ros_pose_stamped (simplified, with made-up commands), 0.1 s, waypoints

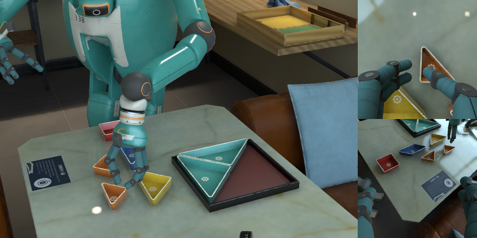R 438 -52 939, 0 73 -68, 97 16 17, 126, tips 0 -75 146, 12 74 147, -12 74 147. L 612 357 768, 32 -4 -95, 0 -100 4, 17, tips 0 17 145, 12 -17 146, -12 -16 146. Base. Camera 1499 909 1441, -82 -37 -44, -40 92 -3
right_pose: {position: {x: 0.4380, y: -0.0518, z: 0.9386}, orientation: {x: -0.567, y: -0.719, z: -0.314, w: 0.249}}
right_gripper: {position: 0.1261}
right_thumb: {thumb_x: 0.0000, thumb_y: -0.0749, thumb_z: 0.1456}
right_index: {index_x: 0.0115, index_y: 0.0736, index_z: 0.1467}
right_middle: {middle_x: -0.0115, middle_y: 0.0736, middle_z: 0.1467}
left_pose: {position: {x: 0.6116, y: 0.3566, z: 0.7676}, orientation: {x: 0.986, y: 0.004, z: 0.163, w: 0.020}}
left_gripper: {position: 0.0166}
left_thumb: {thumb_x: 0.0000, thumb_y: 0.0173, thumb_z: 0.1450}
left_index: {index_x: 0.0115, index_y: -0.0165, index_z: 0.1462}
left_middle: {middle_x: -0.0115, middle_y: -0.0162, middle_z: 0.1461}
base: {forward: 0.0000, left: 0.0000, turn_left: 0.000}

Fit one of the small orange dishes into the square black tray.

right_pose: {position: {x: 0.4377, y: -0.0516, z: 0.9387}, orientation: {x: -0.567, y: -0.719, z: -0.314, w: 0.249}}
left_pose: {position: {x: 0.6165, y: 0.3501, z: 0.7622}, orientation: {x: 0.986, y: 0.004, z: 0.166, w: 0.018}}
left_gripper: {position: 0.0162}
left_thumb: {thumb_x: 0.0000, thumb_y: 0.0174, thumb_z: 0.1450}
left_index: {index_x: 0.0115, index_y: -0.0158, index_z: 0.1461}
left_middle: {middle_x: -0.0115, middle_y: -0.0163, middle_z: 0.1461}
base: {forward: -0.0004, left: -0.0004, turn_left: 0.000}
